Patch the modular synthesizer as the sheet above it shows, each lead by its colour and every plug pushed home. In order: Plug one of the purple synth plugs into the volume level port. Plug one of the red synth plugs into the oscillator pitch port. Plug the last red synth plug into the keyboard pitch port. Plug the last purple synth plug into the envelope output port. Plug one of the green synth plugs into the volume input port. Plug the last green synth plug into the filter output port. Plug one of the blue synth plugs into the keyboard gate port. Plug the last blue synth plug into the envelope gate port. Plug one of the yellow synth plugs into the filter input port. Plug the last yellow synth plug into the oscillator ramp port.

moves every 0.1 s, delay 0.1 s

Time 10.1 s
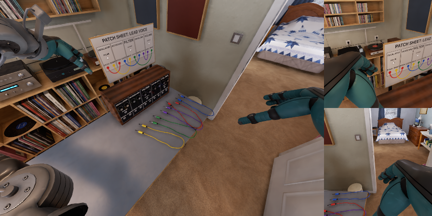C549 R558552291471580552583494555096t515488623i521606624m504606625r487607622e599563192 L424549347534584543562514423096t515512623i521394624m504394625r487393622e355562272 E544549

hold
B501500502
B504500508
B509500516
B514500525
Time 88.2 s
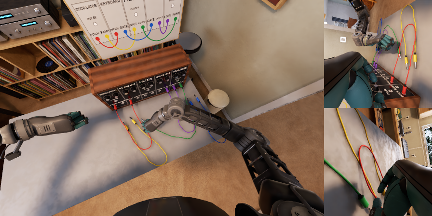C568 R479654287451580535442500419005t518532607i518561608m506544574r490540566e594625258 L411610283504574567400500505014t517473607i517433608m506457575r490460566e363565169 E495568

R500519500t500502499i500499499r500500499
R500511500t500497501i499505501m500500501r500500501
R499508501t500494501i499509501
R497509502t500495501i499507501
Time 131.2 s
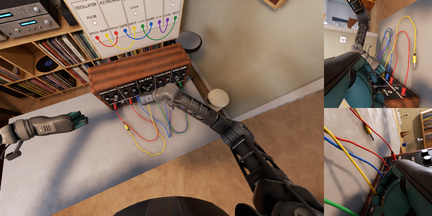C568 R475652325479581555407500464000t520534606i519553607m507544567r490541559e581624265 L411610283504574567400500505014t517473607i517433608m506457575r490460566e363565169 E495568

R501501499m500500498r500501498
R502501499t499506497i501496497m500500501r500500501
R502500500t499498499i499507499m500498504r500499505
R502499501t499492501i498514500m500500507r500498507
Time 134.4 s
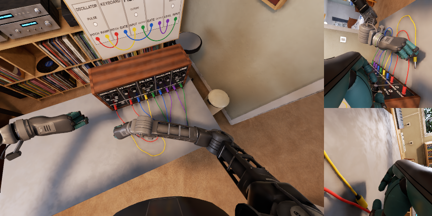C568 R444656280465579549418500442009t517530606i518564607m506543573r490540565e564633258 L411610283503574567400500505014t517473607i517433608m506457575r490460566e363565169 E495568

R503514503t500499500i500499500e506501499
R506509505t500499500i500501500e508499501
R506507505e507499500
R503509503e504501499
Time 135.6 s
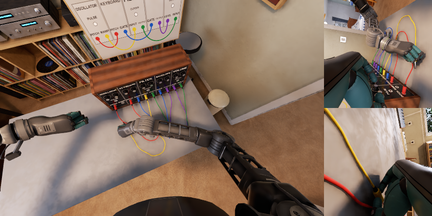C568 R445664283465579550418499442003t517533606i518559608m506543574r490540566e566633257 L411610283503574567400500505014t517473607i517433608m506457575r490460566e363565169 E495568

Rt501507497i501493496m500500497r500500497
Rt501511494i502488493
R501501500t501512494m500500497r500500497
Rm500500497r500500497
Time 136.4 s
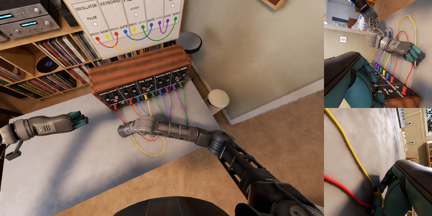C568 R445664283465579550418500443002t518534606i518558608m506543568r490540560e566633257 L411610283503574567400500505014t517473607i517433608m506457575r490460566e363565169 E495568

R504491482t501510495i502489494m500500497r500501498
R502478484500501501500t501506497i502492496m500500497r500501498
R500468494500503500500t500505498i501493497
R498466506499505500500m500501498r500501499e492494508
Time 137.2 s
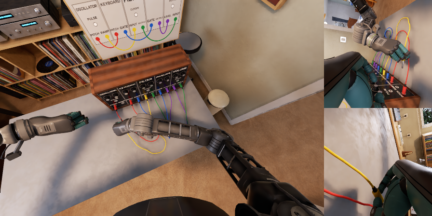C568 R445649285470580551413499451003t517533607i518558609m506545562r490543556e564632259 L411610283503574567400500505014t517473607i517433608m506457575r490460566e363565169 E495568

R496505531499505499500
R497505532499505499500
R496504531499506500500
R497504529499505500500
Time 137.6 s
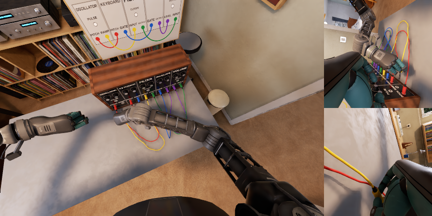C568 R444651299475582552410500457003t517533607i518558609m506545562r490543556e560630262 L411610283503574567400500505014t517473607i517433608m506457575r490460566e363565169 E495568

R497504525499504499500
R499502516499503499500e496495506
Re500497503
hold
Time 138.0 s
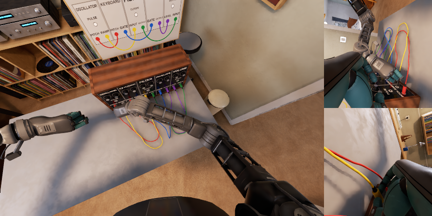C568 R443653307479583552407500462003t517533607i518558609m506545562r490543556e556627264 L411610283503574567400500505014t517473607i517433608m506457575r490460566e363565169 E495568

hold
hold
R499500503501500501500
R498501505
R498501506501500500500
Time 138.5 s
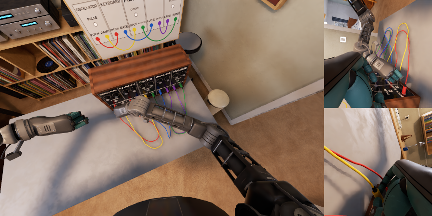C568 R443653308478582552407499462003t517533607i518558609m506545562r490543556e556627264 L411610283503574567400500505014t517473607i517433608m506457575r490460566e363565169 E495568

R498500505
R498499504
R498500504
R498500505
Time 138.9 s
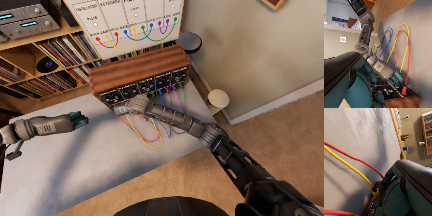C568 R442653310478582553407500462003t518533607i518558609m506545562r490543556e555627265 L411610283503574567400500505014t517473607i517433608m506457575r490460566e363565169 E495568

R498500506
R498499506
R498499507
R498499506t500507497i501493496
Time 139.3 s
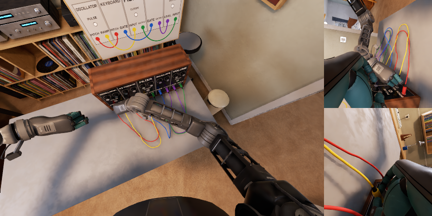C568 R441653312478582553407500462003t518533607i518558609m506545562r490543556e554626266 L411610283503574567400500505014t517473607i517433608m506457575r490460566e363565169 E495568

Rt500508496i502492495
Rt500509496i502491495
Rt500511495i502490494
Rt501512494i502489493
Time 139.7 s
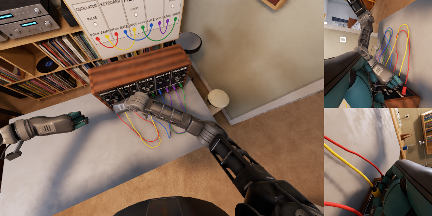C568 R441653313478582553407500462003t518533607i519558608m506545562r490543556e554625266 L411610283503574567400500505014t517473607i517433608m506457575r490460566e363565169 E495568

Rt500509495i501491495
R499500500500501500500t500503499i500497499
R499501500500502500500t500499500i500501500
R500501500t500496500i500503500
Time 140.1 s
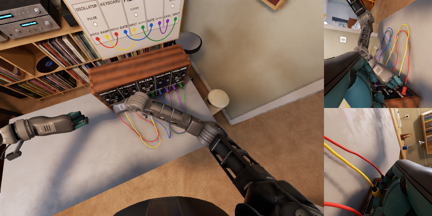C568 R441653313479582553407500463003t518533607i518558608m506545562r490543556e553625266 L411610283503574567400500505014t517473607i517433608m506457575r490460566e363565169 E495568

R501501498t500495500i500505500
R503501494
R505501490t500497500
R506501488501500501500t500497500
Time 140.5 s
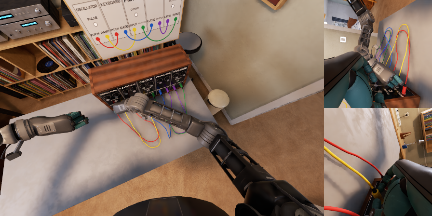C568 R441653312479582553407500464009t518530606i518562608m506545562r490543556e554626265 L411610283503574567400500505014t517473607i517433608m506457575r490460566e363565169 E495568

R505500488t499505500i500494499m500499512r500497511
R504501491500500500500t499505500
R502500494t500504500i501495500r500499508
R500500498t500503500i500495500
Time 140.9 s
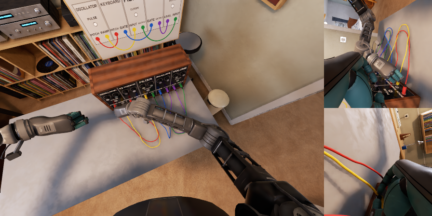C568 R443653307479581554407499464004t517531606i518558608m506543572r490540564e557628263 L411610283504574567400500505014t517473607i517433608m506457575r490460566e363565169 E495568

Ri500495500
R499500500t500503500i500495500
R498499501t500504500
R498499505t500500499i500499499
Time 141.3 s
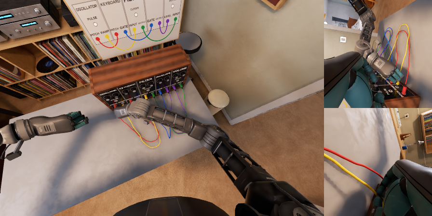C568 R443653307479582554407499464000t517535607i519553608m506544574r490540566e557629263 L411610283503574567400500505014t517473607i517433608m506457575r490460566e363565169 E495568

R497498510t501504498i501495497m500500499r500500499
R496498515t501508496i502492495m500500497r500500497
R495498517t501510495i502490494
R496497520m500500497r500500497
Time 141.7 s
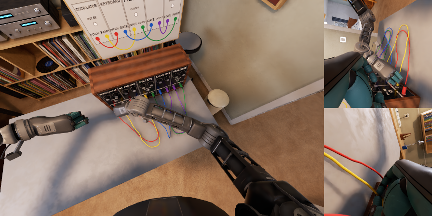C568 R442653309479582553407499464000t519535606i520553608m506544573r490540565e555627264 L411610283503574567400500505014t517473607i517433608m506457575r490460566e363565169 E495568

R496496521m500500497r500500497
R498496516m500500497r500500497
Rm500500497r500500497
R499497509e501498503
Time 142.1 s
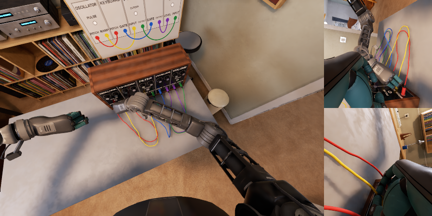C568 R441653312479582553407499463000t520536605i520552607m506544569r490540561e553626266 L411610282504575567400500505014t517473607i517433608m506457575r490460566e363565170 E495568

R499499503m500500497r500501497
R499499500
R500500498m500500498
R501500499t499505498i500496497m500500501r500500501
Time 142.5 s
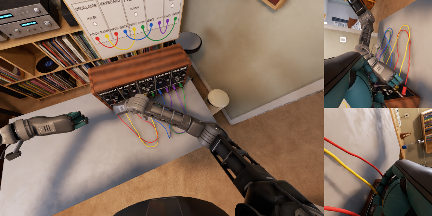C568 R441653311479582554407500464000t519536606i520552608m506544565r490541558e554626265 L411610283504574567400500505014t517473607i517433608m506457575r490460566e363565169 E495568

Rt499497501i499506499m500500506r500499506
R502500500t499492502i498514500m500500509
Rt499491502i498514500r500499506
R501500501m500500503r500500504
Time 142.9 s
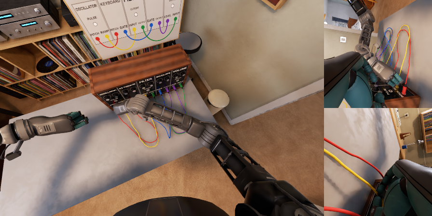C568 R442653311479582554407499464004t518532607i519559607m507543571r490540562e555627265 L411610283503574567400500505014t517473607i517433608m506457575r490460566e363565169 E495568

Rt500497500i500503500m500500501
Rt500498499
hold
R502499500i500499500
R504490495t500497500e507496504
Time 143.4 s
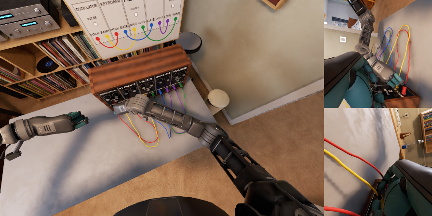C568 R442653311479582554407499464013t517528606i518568608m507544574r490540566e555627265 L411610283503574567400500505014t517473607i517433608m506457575r490460566e363565169 E495568

R510481491e515490512
R523479496500499500500t500499500e527490512
R537484505501498500500t500501500e536493507
R545487511501498501500
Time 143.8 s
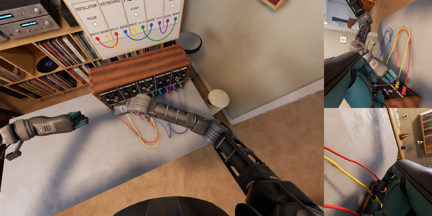C568 R447646309479581554407500464015t517526606i518567608m507544574r490540566e561624268 L411610283504574567400500505014t517473607i517433608m506457575r490460566e363565169 E495568

R548489513501497501500
R549490514
R550490515500498500500
R550490515500497501500
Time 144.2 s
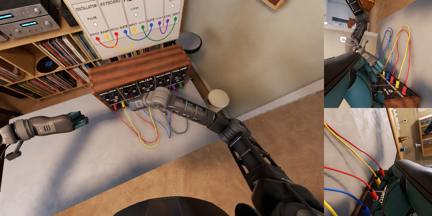C568 R467641314476580555408499461014t517527606i518567608m507544574r490540566e579622268 L411610283504574567400500505014t517473607i517433608m506457575r490460566e363565169 E495568

R550490515501497501500e542486493
R550490514501498500500
R549489515501498500500
R549490515501497501500
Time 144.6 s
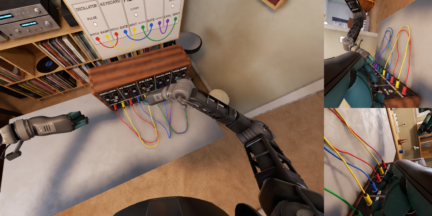C568 R488637320473579555410499457014t517527606i518567608m507544574r490540566e597616265 L411610283504574567400500505014t517473607i517433608m506457575r490460566e363565169 E495568

R549490515
R550490514501498500500
R550490514501497500500
R550490515501497501500
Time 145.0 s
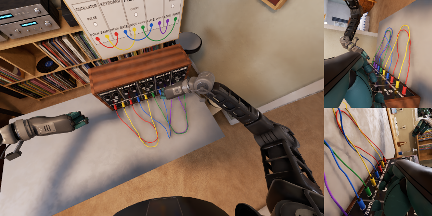C568 R509632326470578556411499454014t517527606i518567608m507544574r490540566e611611259 L411610283504574567400500505014t517473607i517433608m506457575r490460566e363565169 E495568

R549490515501498501500
R549490515501498501500
R550490514501498500500
R550490514501498500500
